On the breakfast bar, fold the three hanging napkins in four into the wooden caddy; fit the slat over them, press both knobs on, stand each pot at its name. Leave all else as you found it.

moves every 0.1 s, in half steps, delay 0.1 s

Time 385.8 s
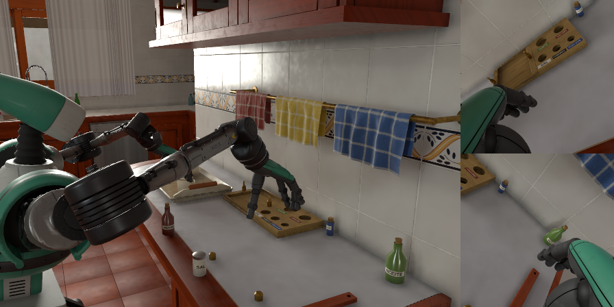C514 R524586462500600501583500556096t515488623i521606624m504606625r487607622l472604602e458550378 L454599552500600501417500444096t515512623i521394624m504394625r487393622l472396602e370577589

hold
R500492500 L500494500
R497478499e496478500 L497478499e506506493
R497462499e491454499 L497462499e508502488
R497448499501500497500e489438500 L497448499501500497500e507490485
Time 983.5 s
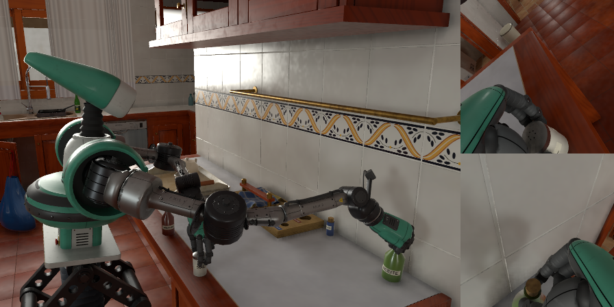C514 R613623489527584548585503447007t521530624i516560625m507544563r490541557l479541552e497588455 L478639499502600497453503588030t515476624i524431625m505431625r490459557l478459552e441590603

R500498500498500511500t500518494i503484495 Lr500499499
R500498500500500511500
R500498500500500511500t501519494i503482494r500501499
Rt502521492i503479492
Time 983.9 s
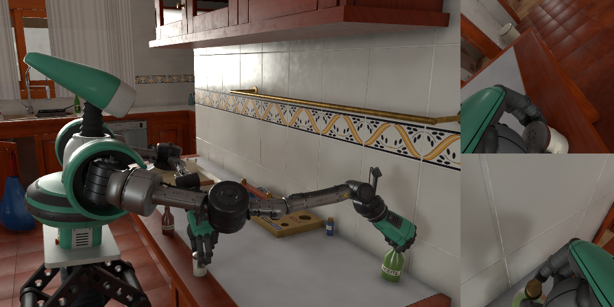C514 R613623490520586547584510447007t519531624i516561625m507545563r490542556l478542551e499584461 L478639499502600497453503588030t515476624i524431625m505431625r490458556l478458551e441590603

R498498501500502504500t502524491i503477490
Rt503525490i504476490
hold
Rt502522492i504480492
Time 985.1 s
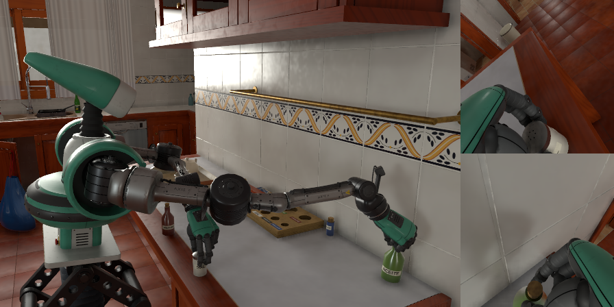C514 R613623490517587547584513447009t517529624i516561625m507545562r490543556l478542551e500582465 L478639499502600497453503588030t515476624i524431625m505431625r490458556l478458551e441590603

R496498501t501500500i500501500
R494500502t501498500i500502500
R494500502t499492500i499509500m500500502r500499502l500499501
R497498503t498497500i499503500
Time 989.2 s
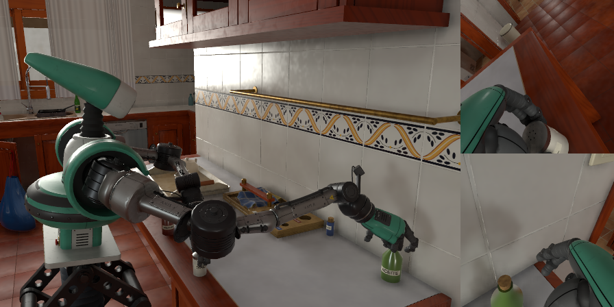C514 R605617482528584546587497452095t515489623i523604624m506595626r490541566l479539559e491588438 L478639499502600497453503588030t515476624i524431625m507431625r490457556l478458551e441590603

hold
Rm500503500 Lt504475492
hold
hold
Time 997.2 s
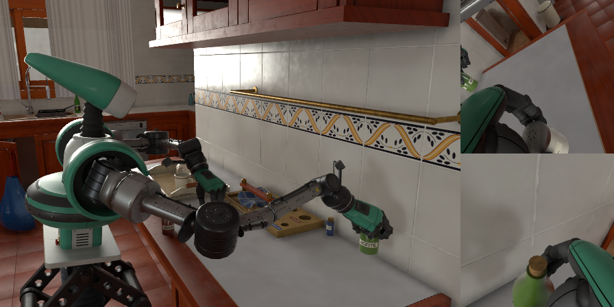C514 R597618503526585546590497456045t515517624i524577625m506577625r490543556l478542551e493590442 L485617531505600495430506571030t516476624i524431625m506431625r490457556l478458551e426580625

R462494565500494500500 L521482597499480498500e444494540
R460496570500492500500 L524484598499478496500e443494536
R458496571500492500500 L524484600499478496500
R458496576500492500500 L524486598499480498500
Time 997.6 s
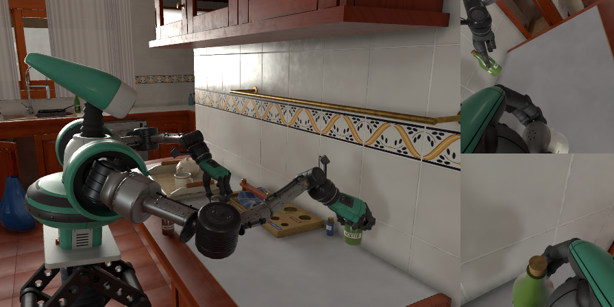C514 R590618516524585547591497460045t515517624i524577625m506577625r490543556l478542551e493592445 L490614551507600495420509560030t516476624i524431625m506431625r490457556l478458551e414578634

R460496575500494500500 L524488593497480499500t501476493
R460498577500494500500 L523490592499480498500
R461496574500492500500e508502533 L521494586499482498500
R461496574500492500500e509500535 L521496580499484498500
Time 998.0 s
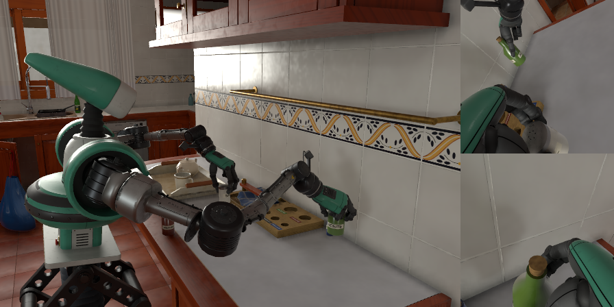C514 R581617532521585548593497464045t515517624i524577625m506577625r490543556l478542551e495594451 L496611571509599495412511547030t515476624i524432625m506431625r490457556l478458551e405578638

R463496573500494500500e508502540 L519498574499484498500
R465500577501494502500e507506547 L518498570499486498500
R467498583502492499500e505504554 L519498570500486496500
R468498587502492499500e505502558 L519500570500486496500
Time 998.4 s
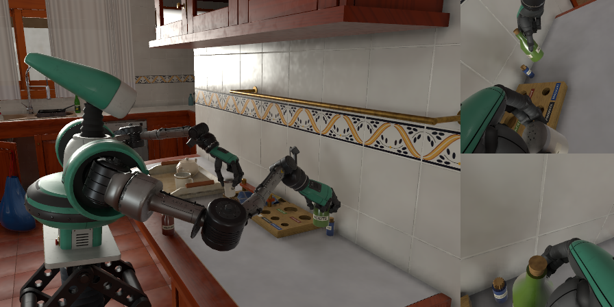C514 R574617548519585549595497469045t515517624i524577625m506577625r490543556l478542551e497594460 L500611587511599495408512537030t515476624i524432625m506431625r490457556l478458551e399578640

R469498588500494500500e503500565 L517502568499486498500
R469500588500494500500e502498568 L518502566499486498500
R471500590500492500500e498496569 L519500561499486498500
R475500586499492498500e496494570 L517502558501488497500
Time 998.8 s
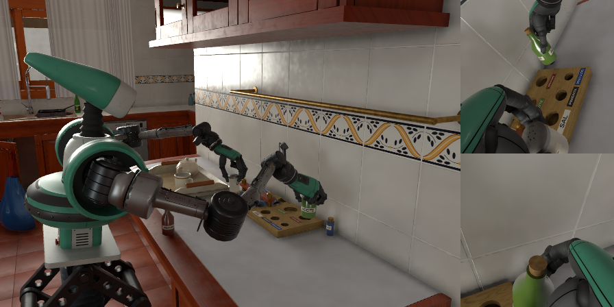C514 R567618566516585551596498474045t515517624i524577625m506577625r490543556l478542551e497594473 L504611602514599496405514527030t515476624i524432625m506431625r490457556l478458551e397578641

R475502582500494500500e493494567 L513502553501490497500
R477500577502496499500e490492566 L513500546499490498500
R480500567502496499500 L510498539500492500500t503475493
R484500559499496498500 L509498531
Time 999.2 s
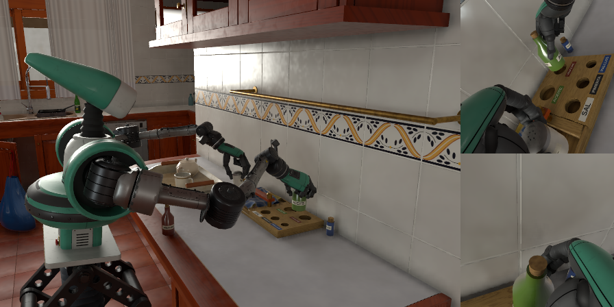C514 R562619584513585551598498478045t515517624i524577625m506577625r490543556l478542551e496593487 L508612613515599497403515520030t515476624i524432625m506431625r490457556l478458551e396578641

R488502549500496500500 L506498521502498499500
R489504540502496499500 L505500513
R494508534 L504498511
R494510530 L503498509499500498500
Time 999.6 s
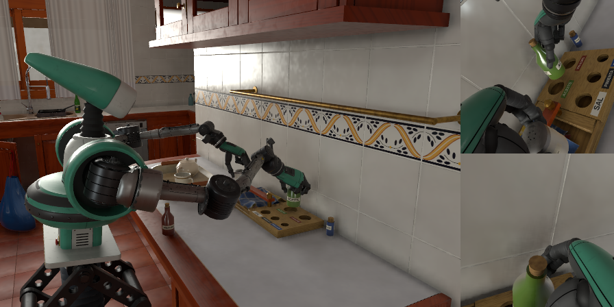C514 R560620595512585552598498481045t515517624i524577625m506577625r490543556l478542551e493592497 L509612619515599498403515518030t515476624i524432625m506431625r490457556l478458551e397578641

R495512527500498500500 L501498508
R496514523 L500500506
R499512515
R500506506
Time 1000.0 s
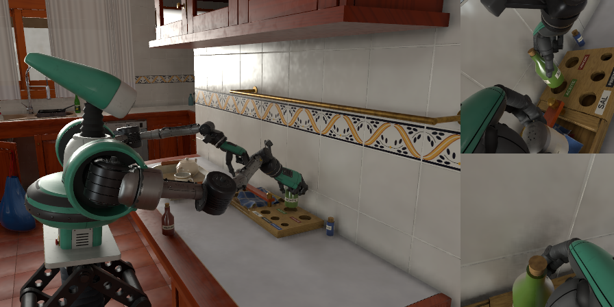C514 R559623601511585552598498482045t515517624i524577625m506577625r490543556l478542551e490591504 L510612621516599497403516518030t515476624i524432625m506431625r490457556l478458551e397579641

hold
hold
hold
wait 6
R499498498
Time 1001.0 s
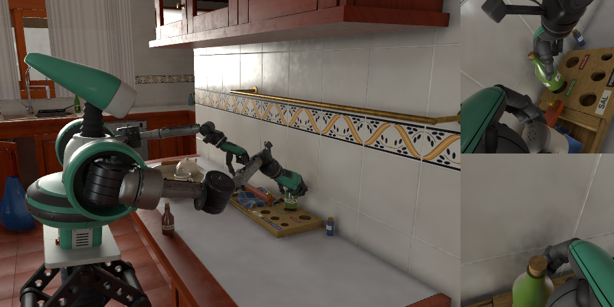C514 R559624602511585552598498482045t515517624i524577625m506577625r490543556l478542551e489591505 L510612621516599497403516518030t515476624i524432625m506431625r490457556l478458551e397579641

R499502498497500499500
R499506498
R497506499
R499506498
R499506498 Lt504475493i498514496
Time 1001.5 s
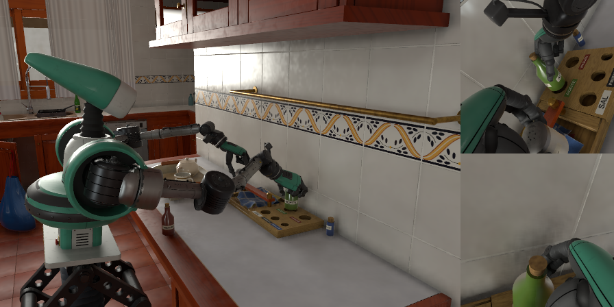C514 R559625602512585551598497482045t515517624i524577625m506577625r490543556l478542551e489591505 L510612621516599497403516518030t515476624i524432625m506431625r490457556l478458551e397579641

R499506498
R497506499
R499506498
R500508500
